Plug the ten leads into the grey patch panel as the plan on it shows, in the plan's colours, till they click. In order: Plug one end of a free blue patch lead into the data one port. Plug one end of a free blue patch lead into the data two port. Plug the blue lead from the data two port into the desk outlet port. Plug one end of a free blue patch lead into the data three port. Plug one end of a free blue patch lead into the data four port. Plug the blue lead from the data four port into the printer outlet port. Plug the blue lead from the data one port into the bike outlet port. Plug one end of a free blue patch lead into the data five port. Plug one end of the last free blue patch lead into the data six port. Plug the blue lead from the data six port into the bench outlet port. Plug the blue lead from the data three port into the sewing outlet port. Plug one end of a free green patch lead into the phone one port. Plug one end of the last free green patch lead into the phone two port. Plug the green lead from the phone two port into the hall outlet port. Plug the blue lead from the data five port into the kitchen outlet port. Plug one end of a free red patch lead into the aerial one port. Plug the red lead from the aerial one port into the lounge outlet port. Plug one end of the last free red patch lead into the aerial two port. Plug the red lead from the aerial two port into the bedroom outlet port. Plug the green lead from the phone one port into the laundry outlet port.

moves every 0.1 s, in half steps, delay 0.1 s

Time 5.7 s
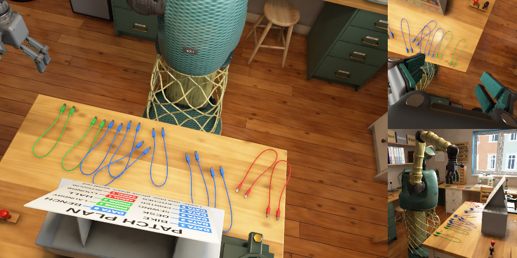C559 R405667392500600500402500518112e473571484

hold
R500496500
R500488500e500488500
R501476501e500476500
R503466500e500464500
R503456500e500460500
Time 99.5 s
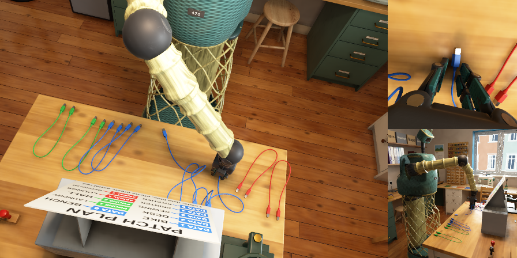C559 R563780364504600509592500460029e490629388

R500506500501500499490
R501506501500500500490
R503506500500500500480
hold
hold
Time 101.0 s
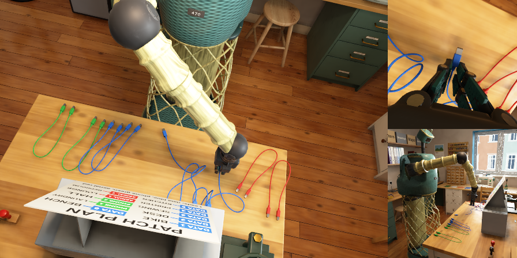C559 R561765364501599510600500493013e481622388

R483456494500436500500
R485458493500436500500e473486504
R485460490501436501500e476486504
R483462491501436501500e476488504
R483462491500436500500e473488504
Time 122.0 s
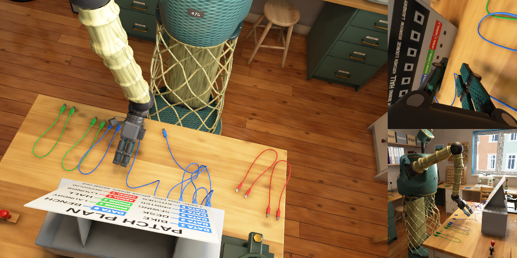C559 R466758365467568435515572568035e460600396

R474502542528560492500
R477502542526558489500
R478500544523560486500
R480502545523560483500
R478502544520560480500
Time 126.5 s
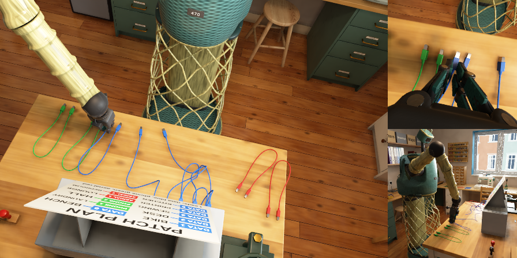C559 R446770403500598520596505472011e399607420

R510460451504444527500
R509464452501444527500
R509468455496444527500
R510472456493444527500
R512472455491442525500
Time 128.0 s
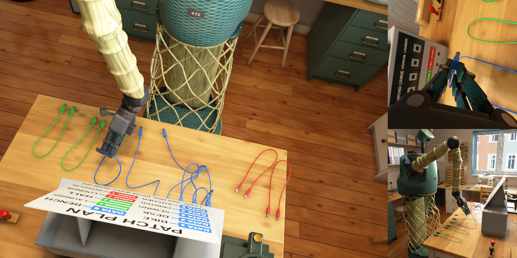C559 R456750366463569438518571568011e456591402

R526496461472442500500
R529500461472442497500e445542492
R531504463472442494500e445548492
R533510465473442493500e441554494
R536516471473440490500e441560494
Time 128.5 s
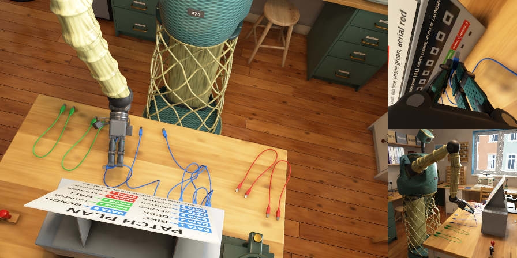C559 R464749355504550413487586549011e444600400

R536522476475440486500e445568492
R536528482478442483500e455574491
R535534488479442481500e462578490
R534538492482442481500e477586486
R531544495483442480500
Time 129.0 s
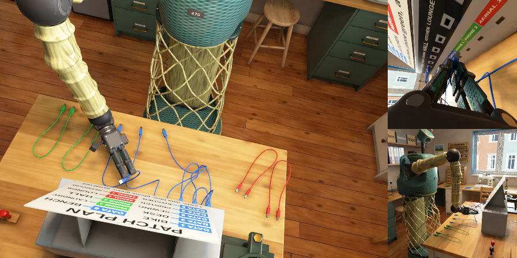C559 R475756349555527421480596519011e432618397

R531546495486442477500
R528546489489446477500
R524542479492450477500
R519532468496458482500
R510522462496470487500
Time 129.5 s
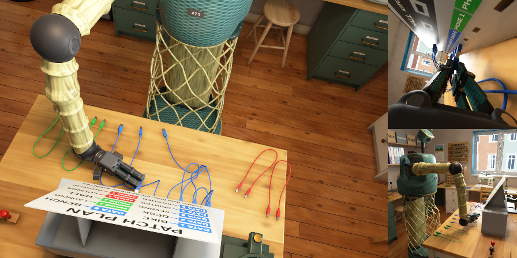C559 R482767345590504457496600501011e433644393

R506512466499486493500
R502506476
R500502489
R500500497
hold
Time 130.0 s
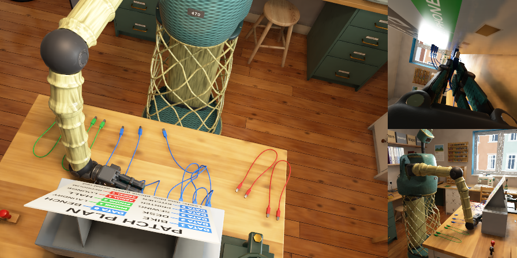C559 R484770339594500466500600500011e436654392

hold
hold
hold
R499500496
R499502490
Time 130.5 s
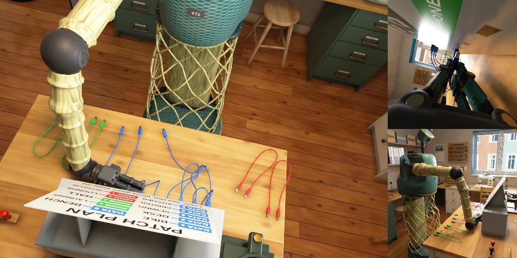C559 R483770338594500465500600500011e436654391

R500500489
R500500489
R497500489
R499500490
R499500493500500500500
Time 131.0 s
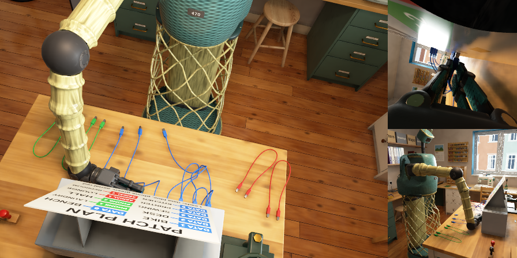C559 R483770335594500466500600500011e436655391

hold
hold
hold
R499500493
R497500486
R496500482
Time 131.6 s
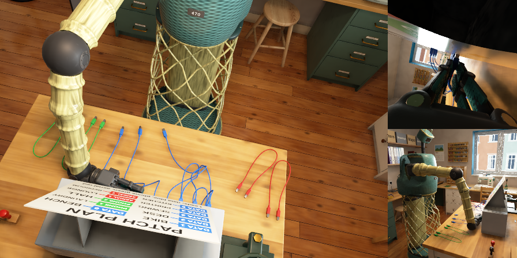C559 R483770334594500466500600500011e437656391

R497500480
hold
hold
R499500496
R501500501
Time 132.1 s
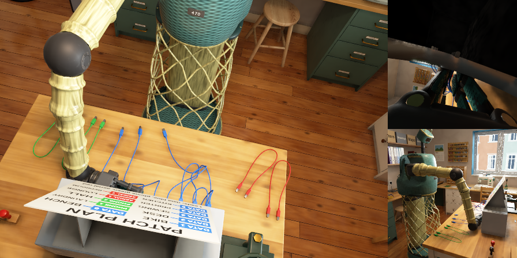C559 R483770333594500467500600500011e437657391

R501500504
hold
hold
R500500503500500500519
hold
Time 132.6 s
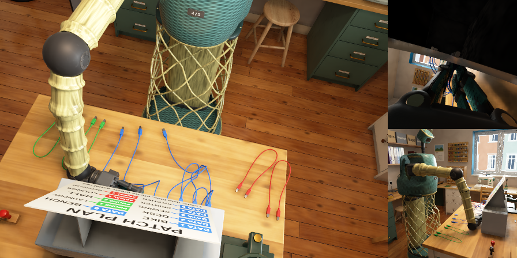C559 R483770333594500465500600500011e437656391

hold
hold
hold
R491498506
R479498513500502503500
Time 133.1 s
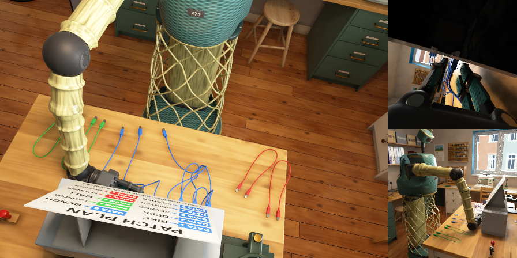C559 R483770333594500466500600500030e437656391

R464498518503516509500
R459496521504534516500
R459484521507546521500
R464472521511554526500
R476462518514558526500
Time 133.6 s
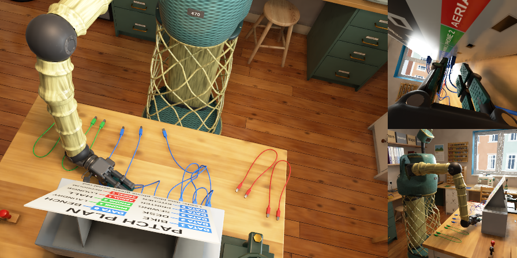C559 R472768338580513441488599506030e430645394

R487458518517558526500e510394513
R491462523521558524500
R494468528522558520500
R493478535525558517500e548430503
R491488540527558516500e567440496
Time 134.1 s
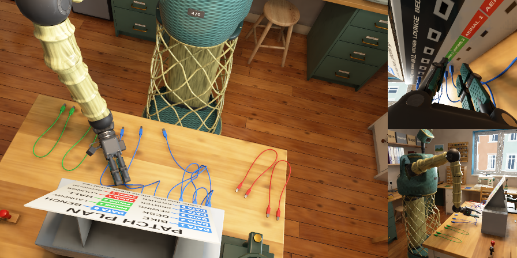C559 R468758345534539414479592533030e432618397

R490496541527558513500e575450494
R491498542527560510500e581456494
R490500541528560506500e576458498
R491502540531560503514
R493502541531560500500
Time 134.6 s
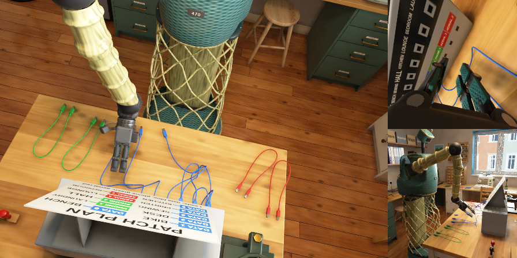C559 R465758358480564426502576566032e453602397

R494500542528560497500
R493500541528560495500
R493502541527560490500
R493502541527562487500
R495502541526560483500
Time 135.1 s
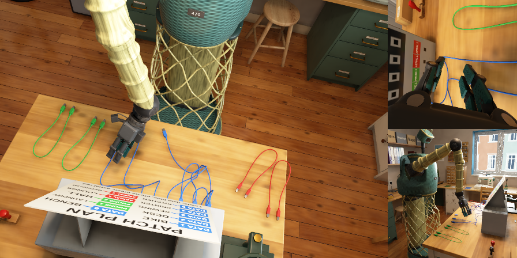C559 R462758371455582465545555570044e464593399

R498500541523560480500
R495502544521560479500
R493504544519560476500
R493506544516560476500
R493508547513560473500
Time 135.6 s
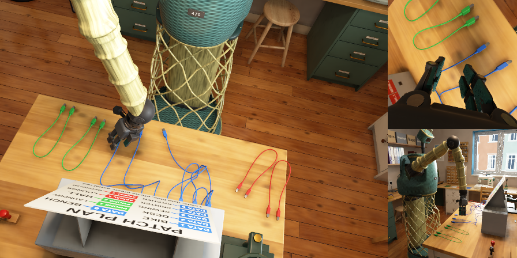C559 R462758382463593501583533545044e452591402

R494508548509560472500
R494512548506558472500
R493518547504556473500
R494526537502550476500
R496532521500540480500
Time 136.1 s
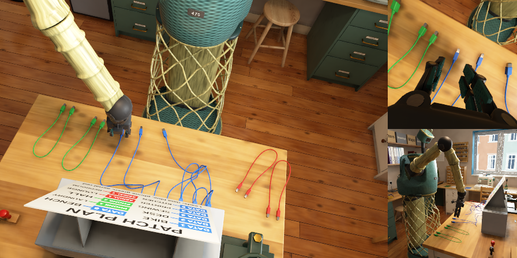C559 R460762396493598519600508497044e421596411

R499532510500524489500
R499526504500510494500
R500514500
R500506500
hold
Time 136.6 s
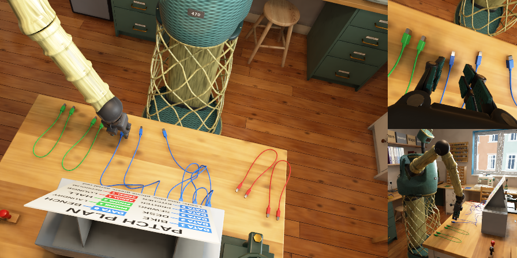C559 R460768398504598519598500482044e410604413

hold
R499520501500490500480
R499542504500480500500
R499548504500484500500
R500542500
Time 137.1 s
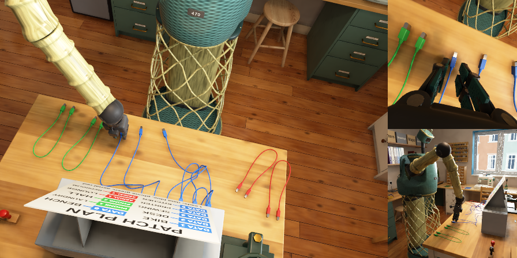C559 R460774398502598520600500491024e411608411

R500530500
R500520500
R500510500
hold
R500506500500500500500
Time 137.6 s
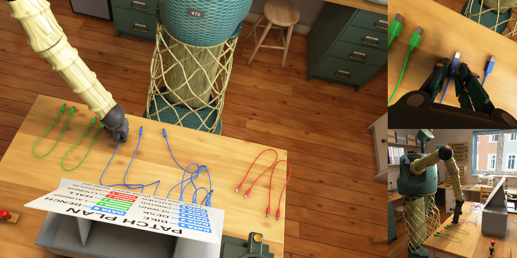C559 R459779398502598519600500492024e414613408

hold
R500506500500500500490
R500506500500500500490
R500506500501500499490
R500504500501500499492
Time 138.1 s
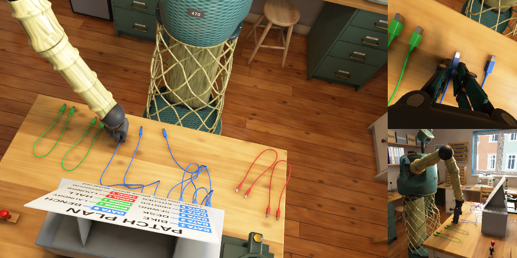C559 R459779398501598518600500492015e414613407

R501504501500500500493
R501504501501500501494
R501502501501500501494
R501492501500500500494
R501476499500498500500
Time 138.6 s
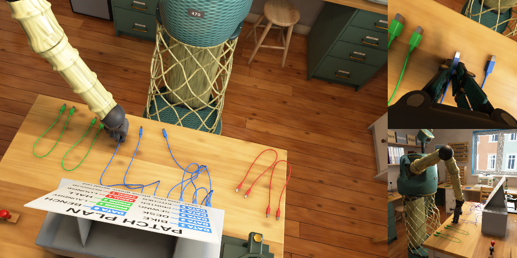C559 R459779398501598519600500492011e414613407

R503456489500488506500
R506444480501476513500e542448498
R512446469500460520500
R514452458497450525500
R515458452494446528500
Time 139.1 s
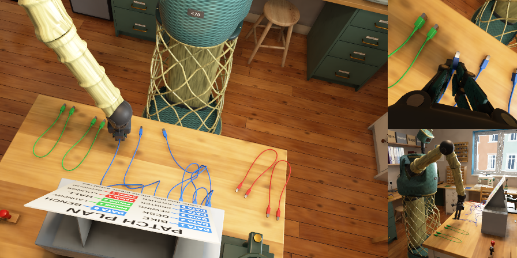C559 R461768393487598517598510514011e422603407

R515462452490444530500
R515464455487444527500
R516468456486444525500
R516470456481446524500
R514472458480444522500
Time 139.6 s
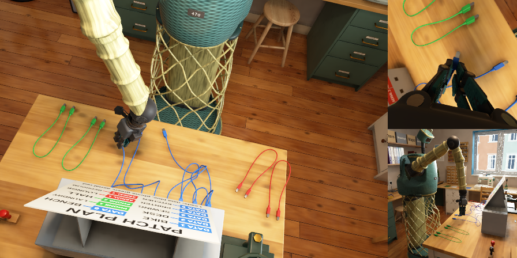C559 R465758380460591493573536557011e453591402

R516474456477444520500
R517476458476444518500
R520478458474444514500
R522478459473444510500
R522480459472444508500
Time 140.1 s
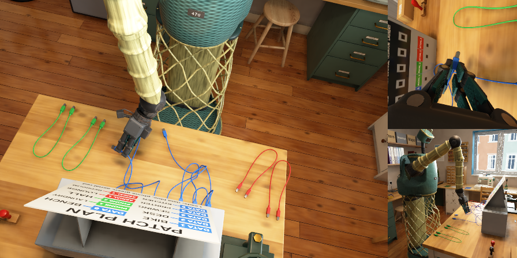C559 R469751369460579453530560574011e471587402

R524484459470444504500
R529486461470444501500
R530488462470444498500
R530490462470444496500
R531492463470444493500e432540491
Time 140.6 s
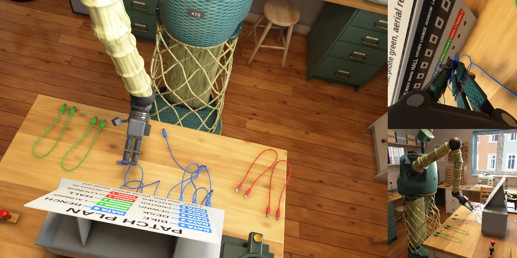C559 R477747358491561421492578561011e461593400

R536492465470442490500e431542492
R538494468472442486500e428546495
R541496471475444483500e432550497
R544498473476442481500e441552497
R548498478478442480500e452554494
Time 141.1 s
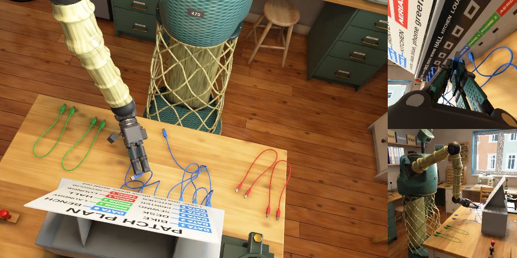C559 R487745348539538416477592531011e444603398

R552500485480442477500e463556491
R555500491483444474500e479560487
R555502493486446474500e494562483
R550504488489450477500e509564480
R541508476492454477500
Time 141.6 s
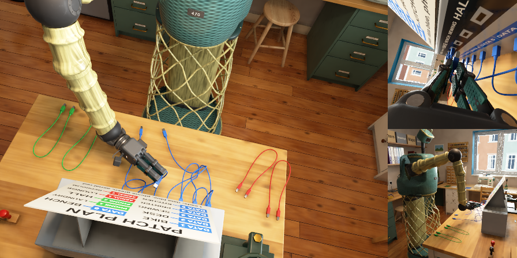C559 R503745344584511447490599504011e439621394

R526510466496464482500
R513510462497474486500
R505508468499486493500
R502506476
R502504487
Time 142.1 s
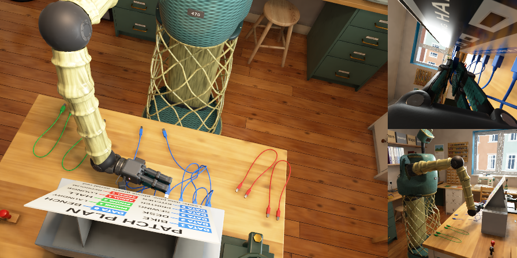C559 R507747336594500466500600500011e442632391

hold
hold
R500498500
hold
hold
R500498494
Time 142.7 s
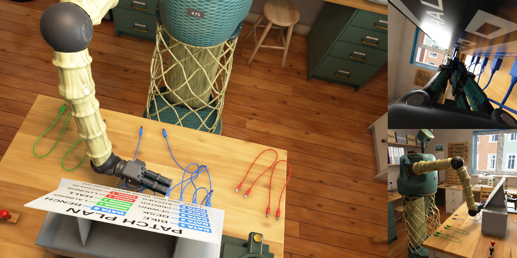C559 R507747335594500466500600501011e442633391

R499498487
R499498487
R497500489
R497500489
R499500490
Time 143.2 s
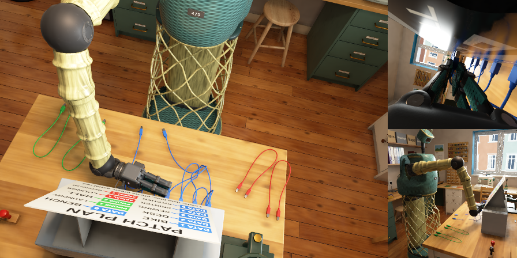C559 R507747332594500466500600500011e443633391

R500498492
hold
hold
hold
R500498492
R499500484
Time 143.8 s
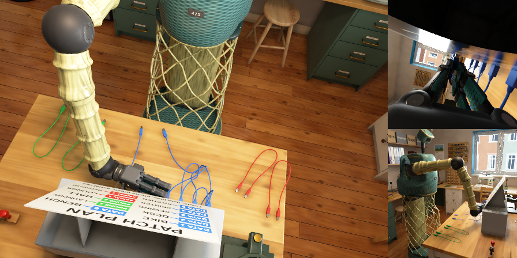C559 R507747331594501466500600501011e443634391

R499500482
R497500480
hold
hold
R500498494
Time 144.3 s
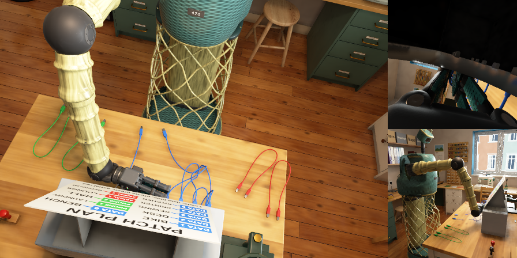C559 R506747329595500467500600501011e444635390

R501498501
hold
R501498501
hold
hold
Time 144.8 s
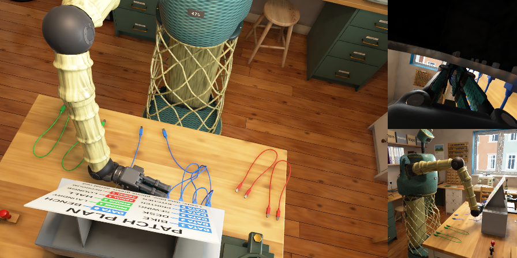C559 R506747329594501466500600501011e443634390

R501498501499500499519
hold
hold
hold
R493502504
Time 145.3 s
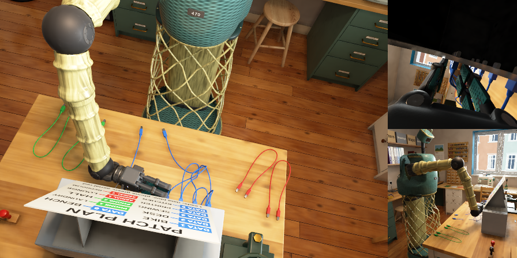C559 R507747330594500466500600500030e443634390

R482502510
R470500518501510507500
R462500527504528516500
R463498536505542523500
R470500546510550527500
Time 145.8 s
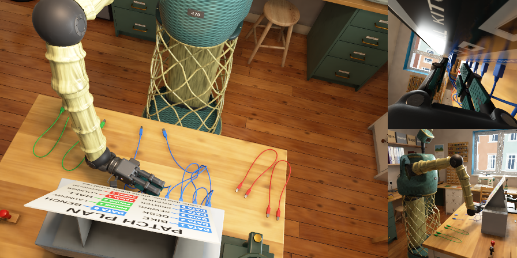C559 R499748334588508453493600503030e439629392

R480500551514554528500
R490502552518556527500
R497502551520556526500e514448511
R502502548522554523500e517460509
R507502544522550520500
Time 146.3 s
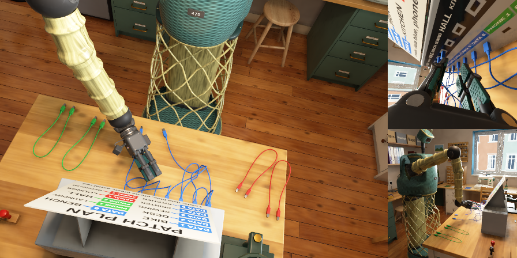C559 R495748347550535420476594526030e438612397

R512502538522550517500
R517502534525550514500
R517504537528554512500
R512502541528556512500
R510506544531558509500e596462504
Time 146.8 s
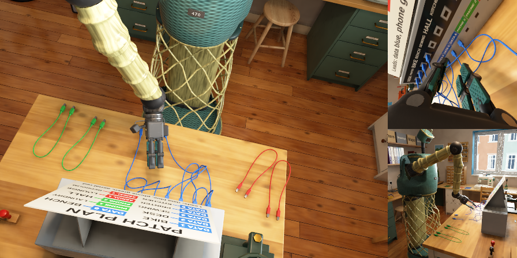C559 R498749359505558419484581557030e455602397

R510506544532558505514e583466508
R512508544531558500500
R511510545531558497500
R510512544531558495500
R511512543530558490500
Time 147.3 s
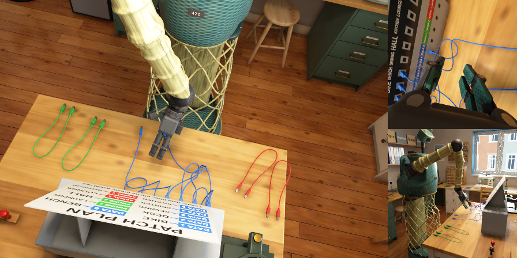C559 R500751372468579447519560578044e473594398

R512514544530558488500
R511516545528560483500
R512518547527560479500
R512518547526558478500
R512520547521558476500
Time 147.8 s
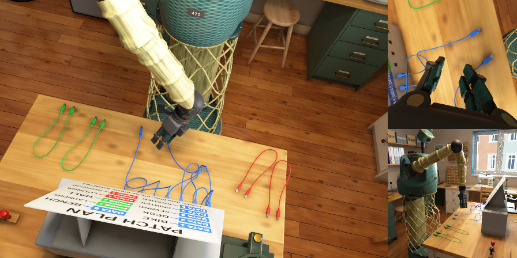C559 R503755385464593490567533567044e465597397

R514524548517556475500
R514528548516556473500
R511530545513552473500
R507534533509544477500
R504536518506534483500
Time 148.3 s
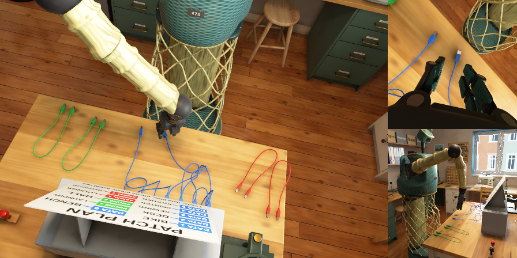C559 R506762398488598516595507529044e442609397

R504532507501518490500
R501524501
R501512501501502499500
hold
hold
